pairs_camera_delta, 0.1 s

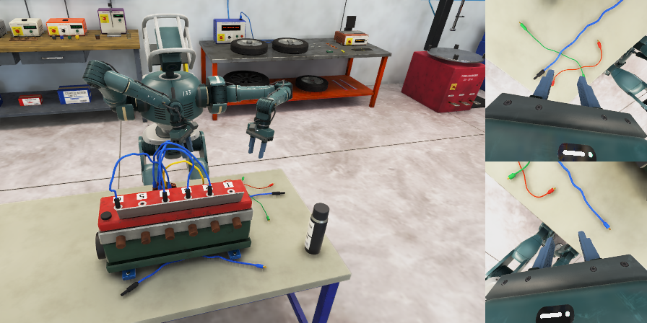R -238 -40 1454, 19 87 46, -34 50 -80, 46. L 56 -36 1432, -17 90 40, -73 -39 56, 46. Base. Camera 954, 5 -84 -54

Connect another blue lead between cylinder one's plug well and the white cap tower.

R: position x=+0 y=+0 z=+0 rotation rx=-0.1 ry=+0.1 rz=+0.0 | L: position x=+0 y=+0 z=+0 | base forward=-9 left=+32 turn_left=+0.0
